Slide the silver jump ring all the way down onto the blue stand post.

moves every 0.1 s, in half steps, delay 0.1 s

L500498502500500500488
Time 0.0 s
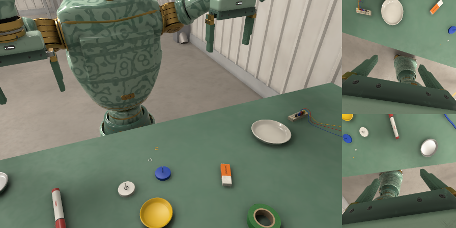C536 R420562356500600500408500460110e354527382 L537556404500600501409501459110e560521469

R500498502 L490504494
L477514480500498500488
L461526462500494500500
R498500500 L445536447498492500489
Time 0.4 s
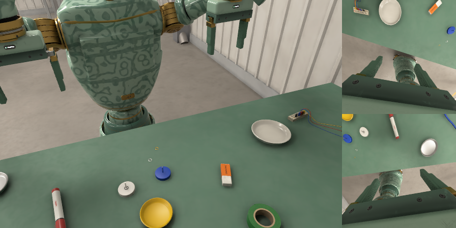C536 R420562356500600500408500460110e354527382 L533559400500600501410501457087e558522464

L437542438498492500500
L433542437498492500488
L433542437498492500500
L433542437498492498489
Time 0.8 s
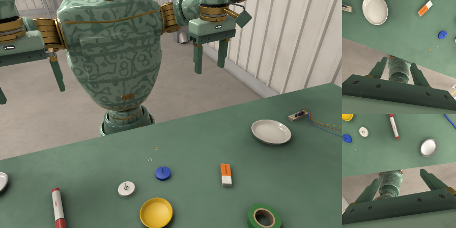C536 R420562356500600500408500460110e354527382 L520568386500600501412501452064e550524450

L435544437498492498500
L433544437498492500488
L435546439496492501500
L435546439496492501489
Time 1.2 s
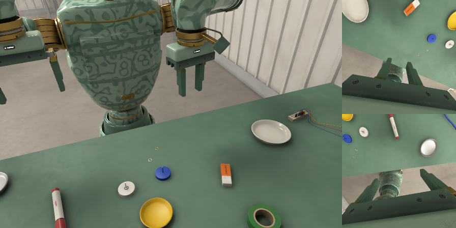C536 R420562356500600500408500460110e354527382 L506578373501600500415501447041e538529437

L438550440498492500500
L438554440498492500488
L442560443496492499500
L445566447496492499500
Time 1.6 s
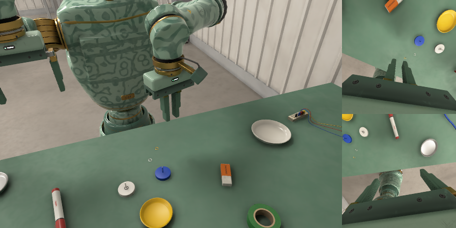C536 R420562356500600500408500460110e354527382 L495588362501600500418501443018e527534428

L451564454496494499500
L458556460498494500500
L469542470498494500500
L477532479
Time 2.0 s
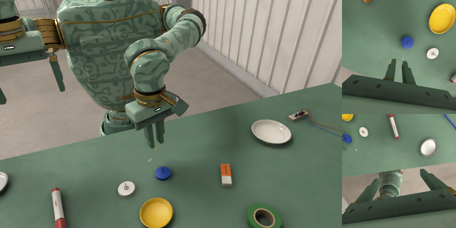C536 R420562356500600500408500460110e354527382 L485600353501600500421501439018e511544421

L487518487
L494508493
L500500498
hold
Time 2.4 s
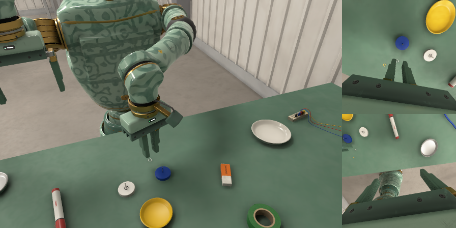C536 R420562356500600500408500460110e354527382 L483604350501600499422500438018e504548419

hold
hold
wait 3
L497508505
L496520509
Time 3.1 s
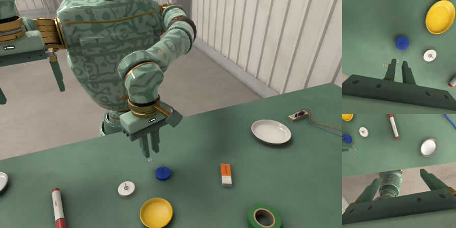C536 R420562356500600500408500460110e354527382 L483604350501600499422500438018e504548419

L496530511
L497532513500498500500
L496528509
L499520504
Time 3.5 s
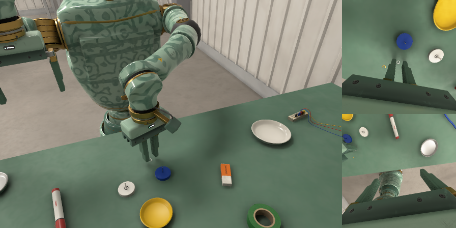C536 R420562356500600500408500460110e354527382 L482611352501600499422500437018e507550420

L500514502
L500510502
L500506500
L498502500
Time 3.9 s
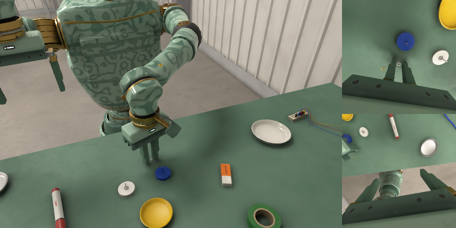C536 R420562356500600500408500460110e354527382 L482614352501600499422500437018e508552420

L498500502
hold
hold
hold
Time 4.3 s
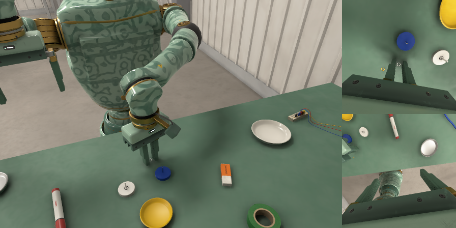C536 R420562356500600500408500460110e354527382 L482614352501600499422500437018e508553420

hold
L500498500500500500497
L500498500500500500496
hold
L500498502498500500497
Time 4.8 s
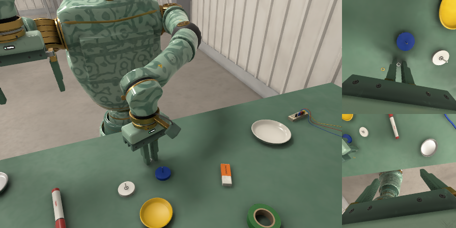C536 R420562356500600500408500460110e354527382 L482614352501600499422500437014e508553420

hold
L500498502500500500497
hold
L498500500
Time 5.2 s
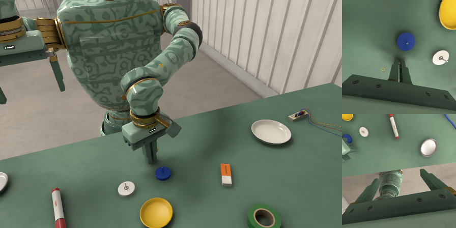C536 R420562356500600500408500460110e354527382 L482614352501600499422500437005e508552420

hold
hold
L500498500500500500519
L500496500
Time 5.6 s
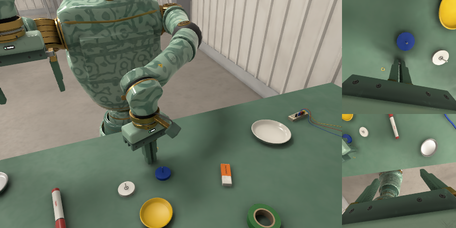C536 R420562356500600500408500460110e354527382 L482614352501600499422500437017e508552420

L500492502
L500490502
L500492502
hold
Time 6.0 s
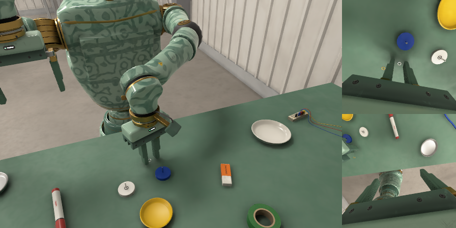C536 R420562356500600500408500460110e354527382 L482612352501600499422500437024e508552420

hold
hold
L498502500500500500494
L498504498
L498506498
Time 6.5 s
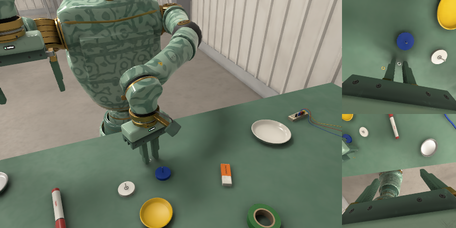C536 R420562356500600500408500460110e354527382 L482613352501600499422500437018e508552420

L500506500
L500504500
L500504500
hold
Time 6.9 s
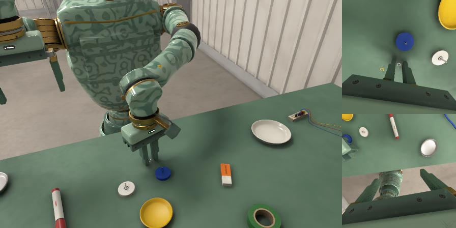C536 R420562356500600500408500460110e354527382 L481614352501600499422500437019e507553420

hold
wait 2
L498500502500500500497
hold
L500500500500500500497
